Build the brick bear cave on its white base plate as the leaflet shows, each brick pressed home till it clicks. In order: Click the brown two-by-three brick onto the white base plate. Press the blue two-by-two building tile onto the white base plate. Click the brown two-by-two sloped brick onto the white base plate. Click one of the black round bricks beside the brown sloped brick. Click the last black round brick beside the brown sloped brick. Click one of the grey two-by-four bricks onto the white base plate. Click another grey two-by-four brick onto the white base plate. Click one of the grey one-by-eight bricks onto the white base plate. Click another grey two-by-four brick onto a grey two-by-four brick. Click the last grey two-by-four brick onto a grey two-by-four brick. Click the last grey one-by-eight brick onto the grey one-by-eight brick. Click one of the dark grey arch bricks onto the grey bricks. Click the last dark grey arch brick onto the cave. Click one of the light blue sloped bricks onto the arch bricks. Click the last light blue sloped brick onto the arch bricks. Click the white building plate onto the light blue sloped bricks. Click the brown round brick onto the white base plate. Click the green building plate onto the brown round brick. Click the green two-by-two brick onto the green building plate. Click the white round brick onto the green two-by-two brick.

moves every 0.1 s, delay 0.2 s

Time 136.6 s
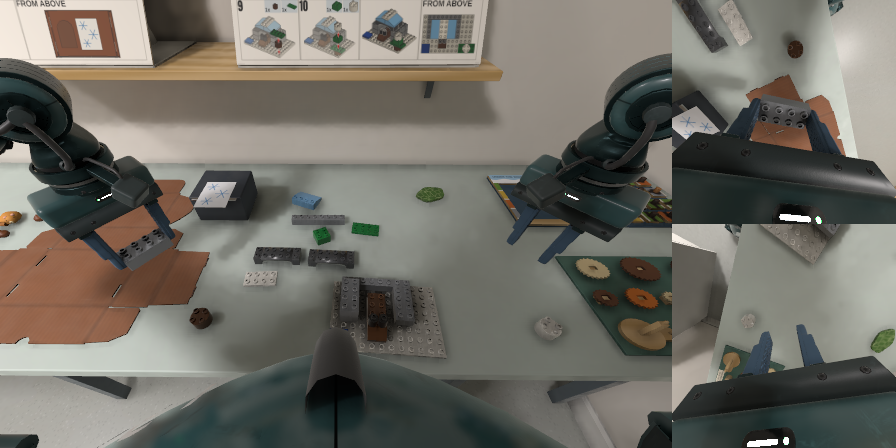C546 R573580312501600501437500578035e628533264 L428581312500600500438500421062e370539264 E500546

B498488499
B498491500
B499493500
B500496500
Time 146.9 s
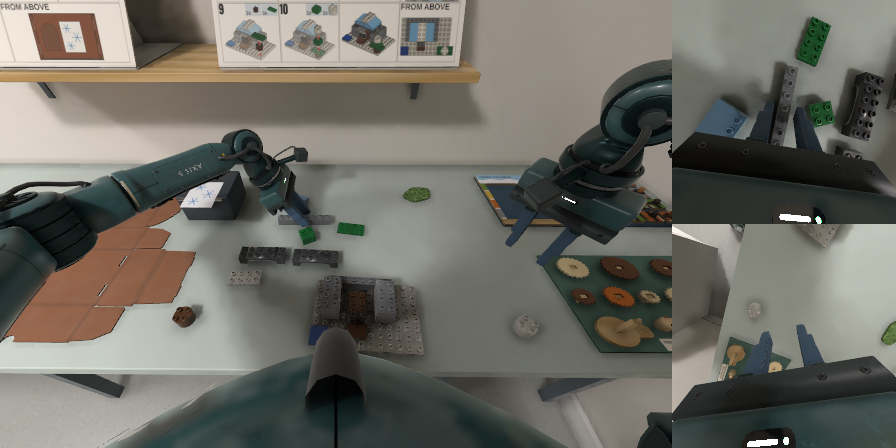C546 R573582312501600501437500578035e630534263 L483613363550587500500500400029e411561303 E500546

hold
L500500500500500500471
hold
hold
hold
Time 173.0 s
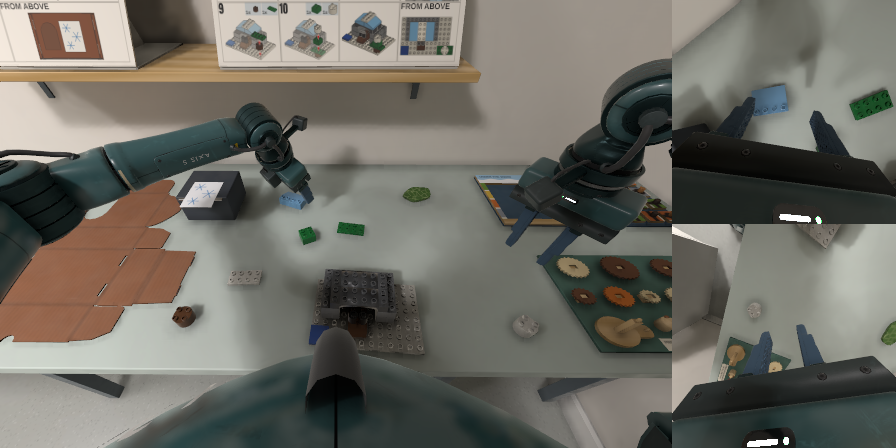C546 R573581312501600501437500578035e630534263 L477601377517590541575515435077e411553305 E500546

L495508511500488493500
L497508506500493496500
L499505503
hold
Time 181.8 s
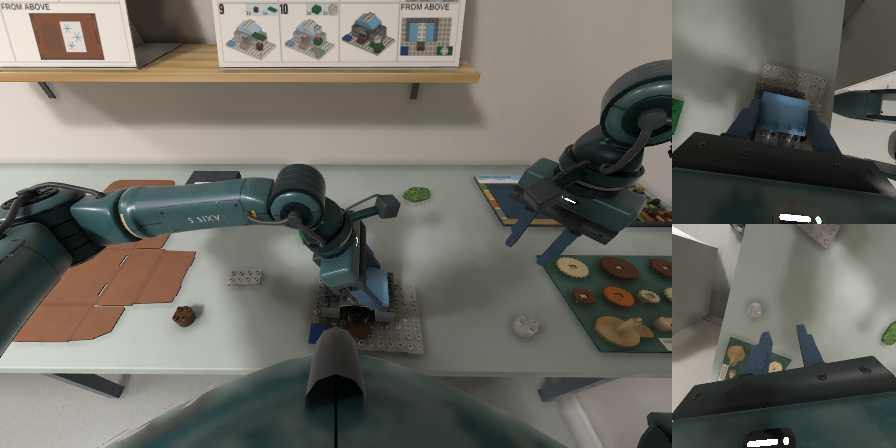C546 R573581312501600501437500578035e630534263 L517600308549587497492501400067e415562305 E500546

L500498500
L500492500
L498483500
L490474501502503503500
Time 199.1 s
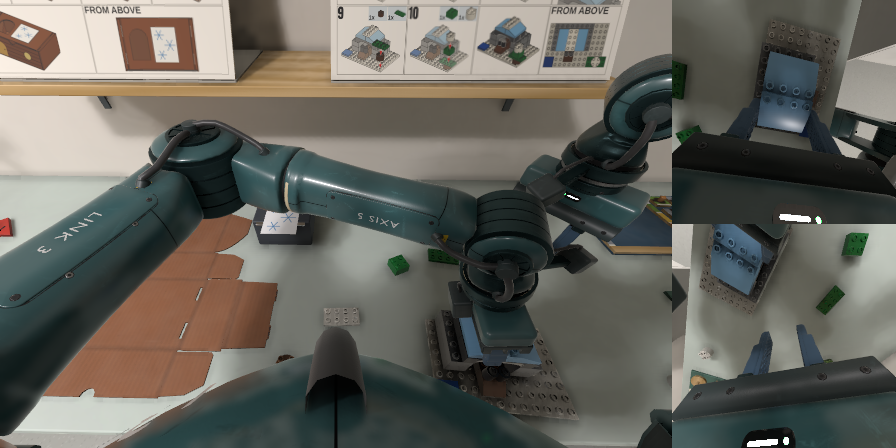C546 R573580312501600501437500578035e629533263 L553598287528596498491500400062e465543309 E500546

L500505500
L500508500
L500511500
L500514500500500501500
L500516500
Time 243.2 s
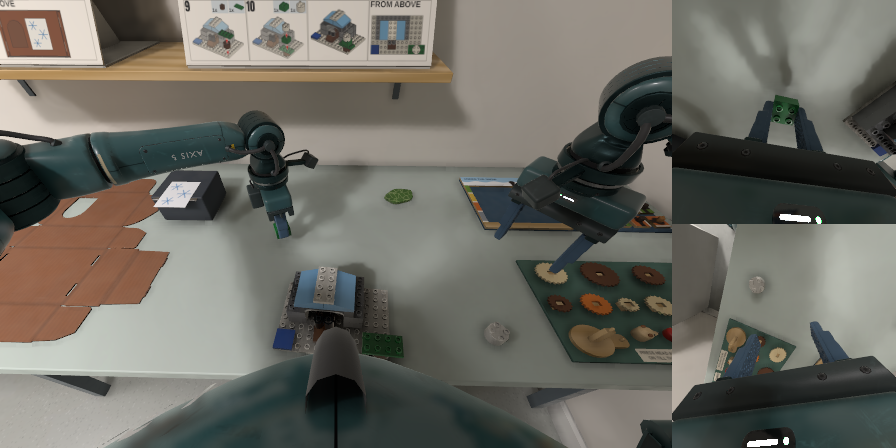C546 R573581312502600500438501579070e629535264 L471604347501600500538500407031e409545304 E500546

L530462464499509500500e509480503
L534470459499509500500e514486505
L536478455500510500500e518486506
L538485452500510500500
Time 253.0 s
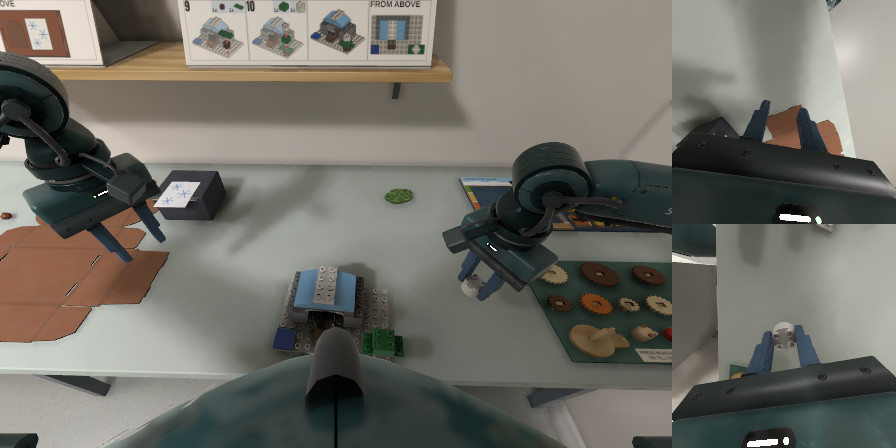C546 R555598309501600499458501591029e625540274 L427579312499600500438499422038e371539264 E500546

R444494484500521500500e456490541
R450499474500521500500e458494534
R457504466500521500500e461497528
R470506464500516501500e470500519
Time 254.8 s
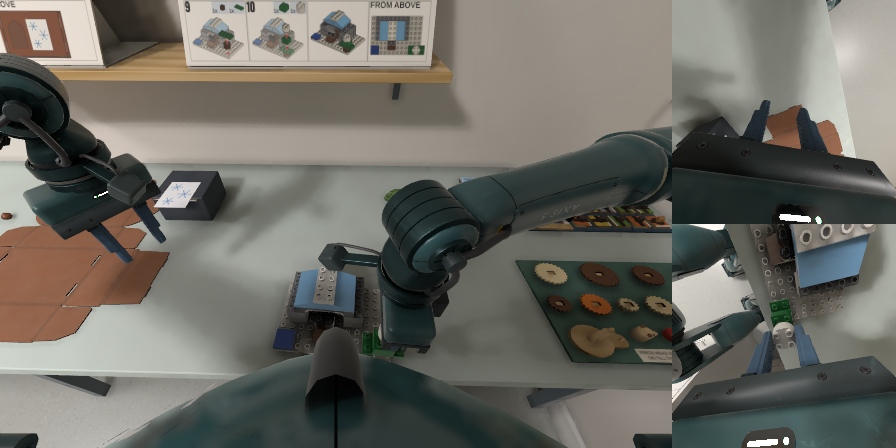C546 R519598288500600500510500600029e593537304 L427580312499600500438499422038e371539264 E500546

hold
R499503500
R497506500501501500500
R497508500
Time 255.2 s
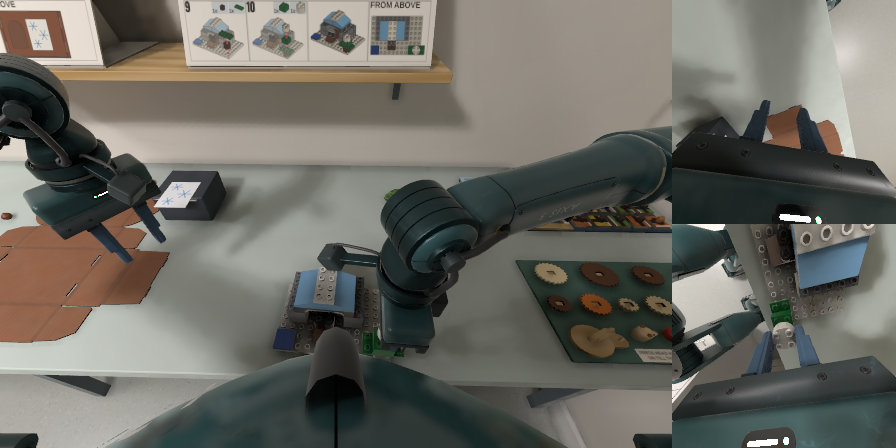C546 R519598288500600500510500600029e592537304 L427580312499600500438499422038e371539264 E500546

R498508499501501500500
R499507500
R500504500
R500502500
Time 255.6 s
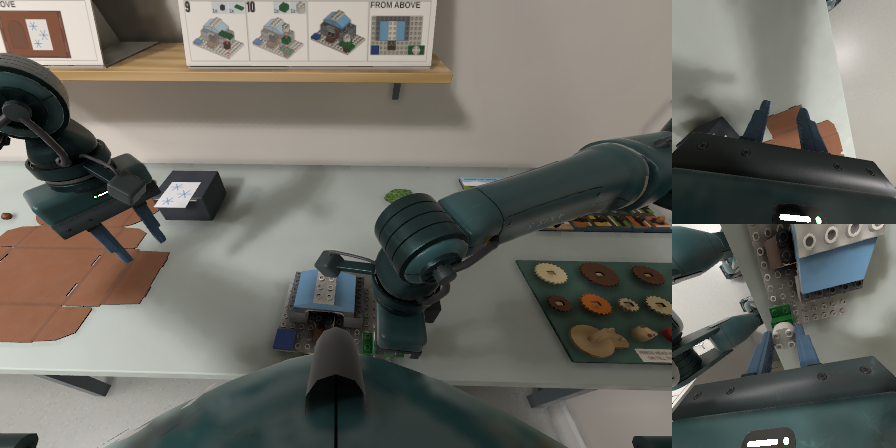C546 R518601288500600501511499599029e591538305 L427580312499600500438499422038e371539264 E500546

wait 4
R501501500
R502501500500501500500
hold
hold
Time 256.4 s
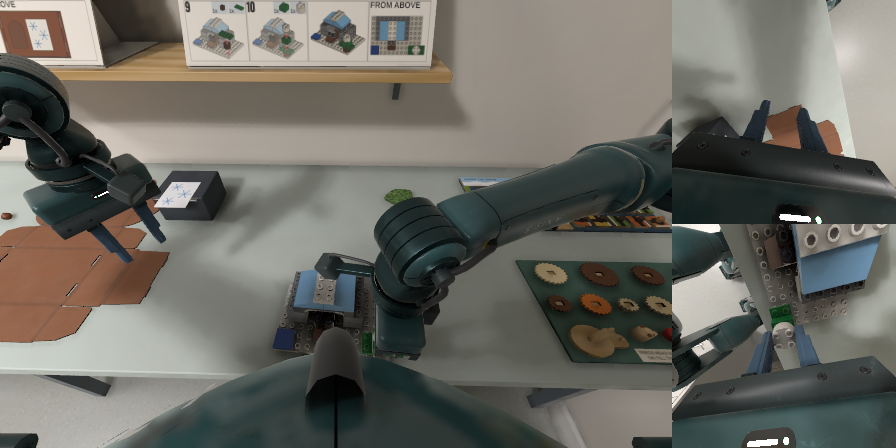C546 R518601288500600501511499599029e591539305 L427580312499600500438499422038e371539264 E500546

R501502500
R501504500
R501507500
R501508500
R501508500
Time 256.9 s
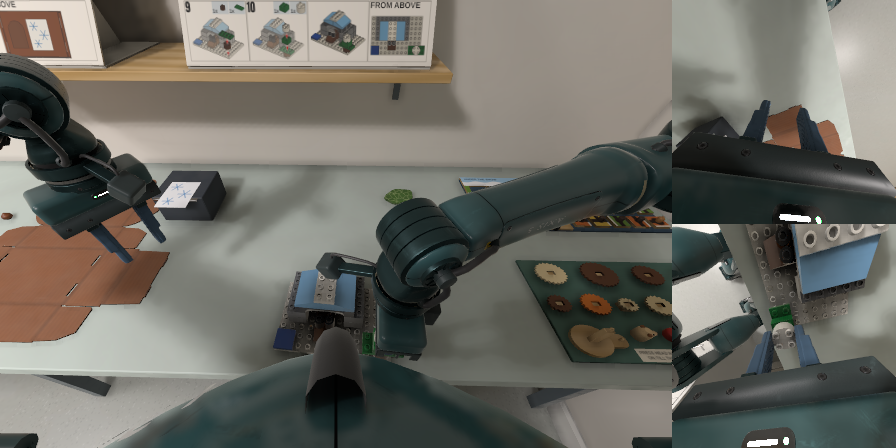C546 R518602288499600502512498599029e591539305 L427580312499600500438499422038e371539264 E500546

R501510500
hold
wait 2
R501507500
R501504500500500500510
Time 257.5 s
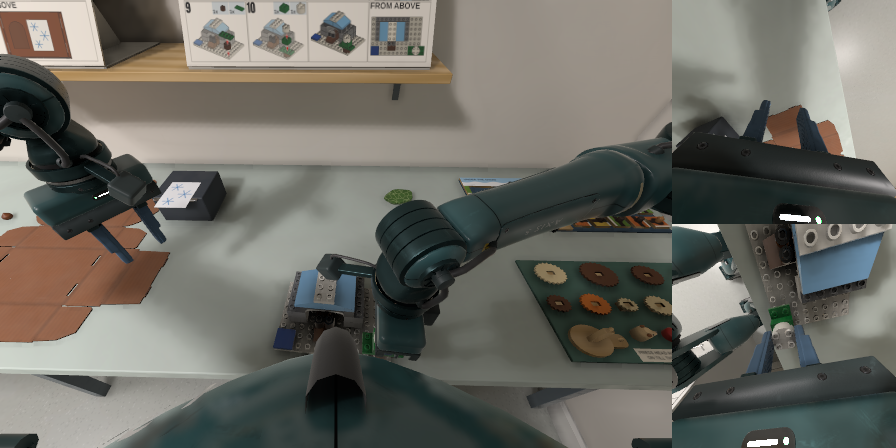C546 R518602288500600501512499599029e591540305 L427580312499600500438499422038e371539265 E500546

R501504499500500500509
hold
hold
R499498500
R500492501
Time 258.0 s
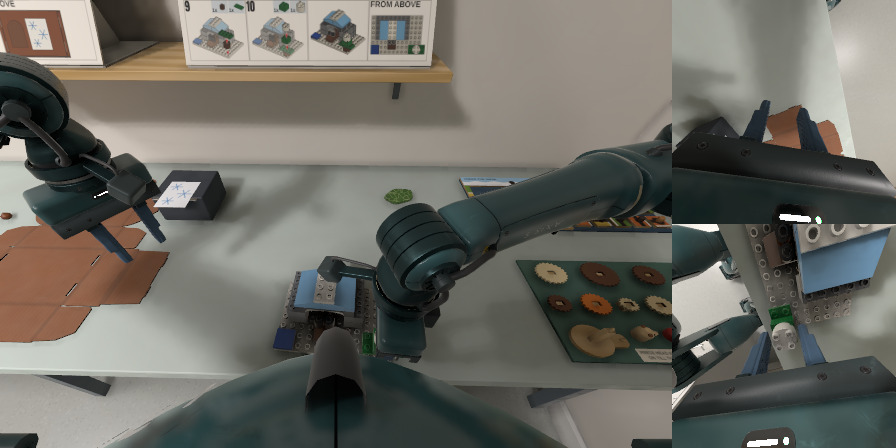C546 R518603288500600501512499599038e591540305 L427579312499600500438499422038e371539264 E500546

R501483501
R507471503500496499500
R515463507500490499500
R528467513500485500500
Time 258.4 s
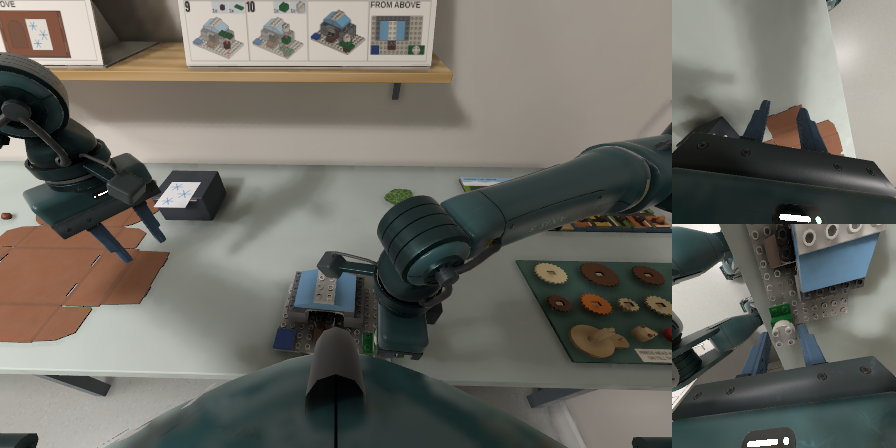C546 R518600288499600501512499599038e592538305 L427579312499600500438499422038e371539264 E500546

R540476518499481500500
R548483521499480499500
R550487522499481499500
R550491522500482500500e538505457
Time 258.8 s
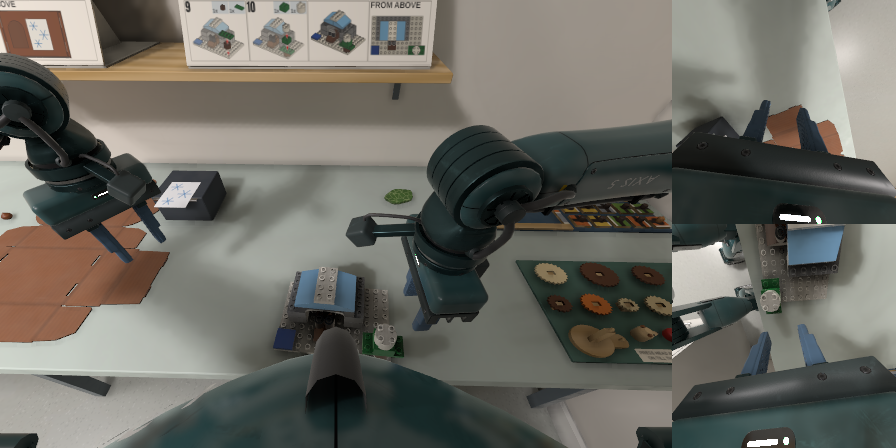C546 R530586293500600501491499600038e605532296 L427580312499600500438499422038e371539264 E500546

R550494522500483500500e533503457
R550495523500482499500e527505461
R548496522500482499500
R541498519500482499500
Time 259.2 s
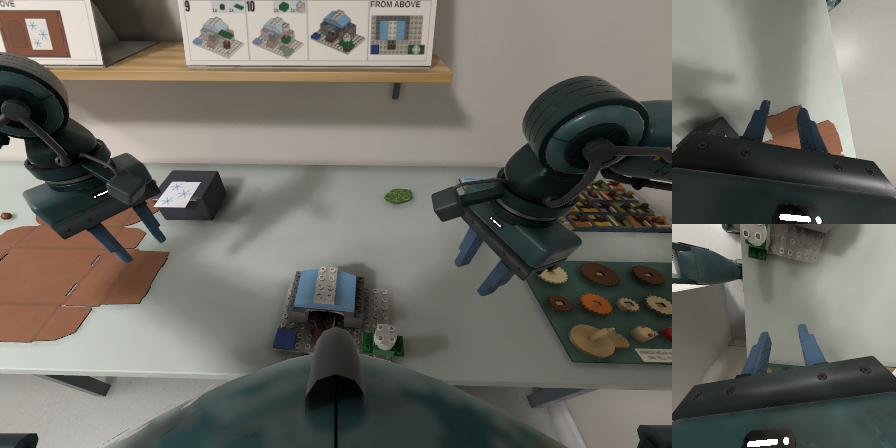C546 R551582303499600501466499594038e622534278 L427579312499600500438499422038e371539264 E500546

R533499515500484499500
R522500510500488499500
R513500506500493500500
R506500503500496500500
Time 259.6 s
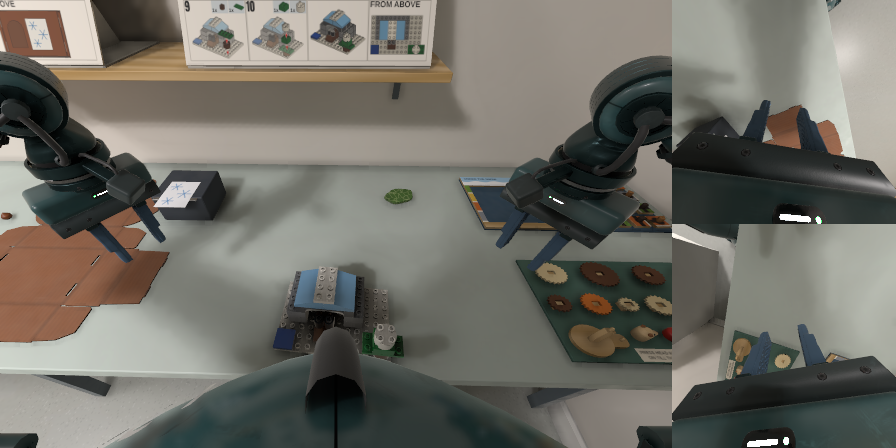C546 R569580311500600500443500582038e629537266 L427579312499600500438499422038e371539264 E500546

hold
hold
hold
hold
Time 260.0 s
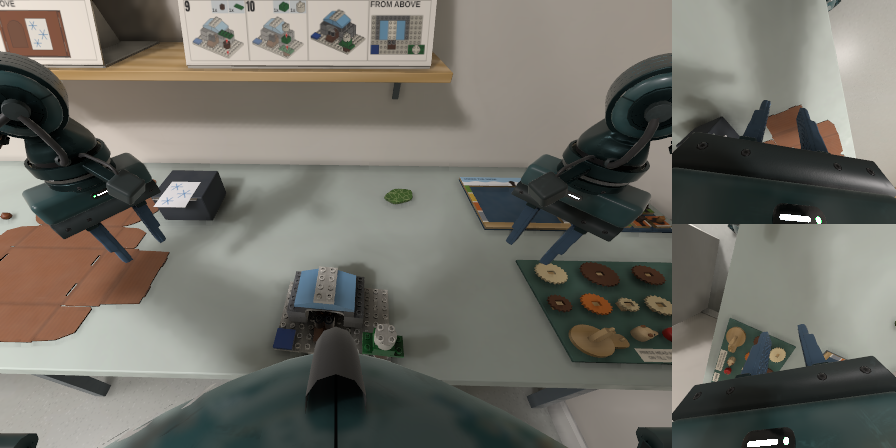C546 R573580312500600500437500578038e630537264 L427579312499600500438499422038e371539264 E500546

hold
hold
hold
hold
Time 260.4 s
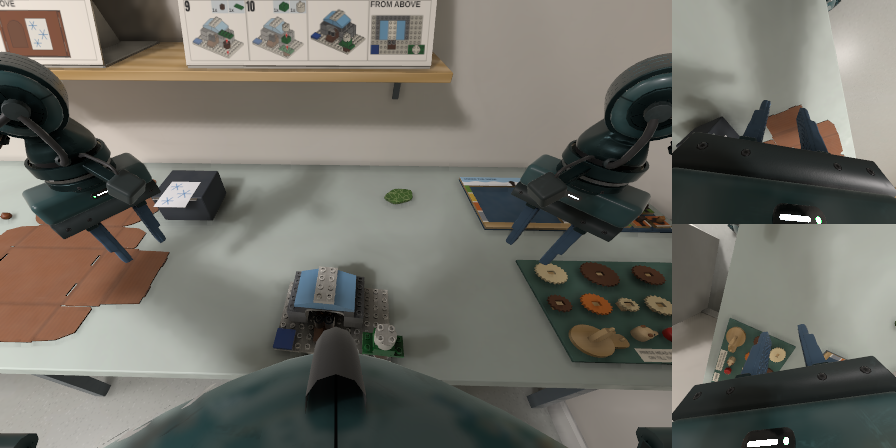C546 R573580312500600500437500578038e630537264 L427579312499600500438499422038e371539264 E500546

hold
hold
hold
hold
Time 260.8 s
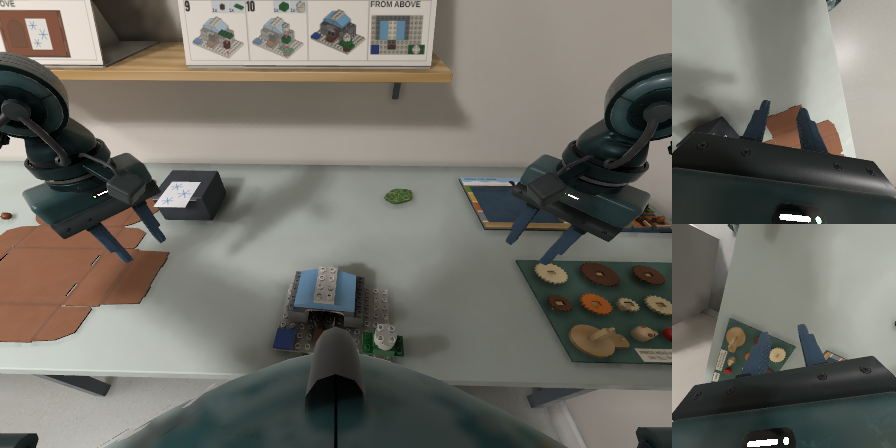C546 R573580312500600500437500578038e630537264 L427579312499600500438499422038e371539264 E500546

done
